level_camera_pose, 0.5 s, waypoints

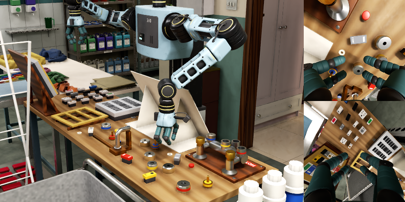R -401 329 2069, 0 100 0, 97 0 -26, 27, tips 19 -22 131, 19 22 131, -19 22 131, -19 -22 131. L 52 616 1375, 0 100 0, -35 0 -93, 33, tips 19 25 109, 19 -25 109, -19 -24 109, -19 25 109. Base. Camera 684, 0 31 95, 100 1 0
R400582767500600500597500474027t500500500i500500500m500500500r500500500 L513654594500600500465500407033t500500500i500500500m500500500r500500500 B500500500

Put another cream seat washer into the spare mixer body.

L512664605500600500484500401033i500499500
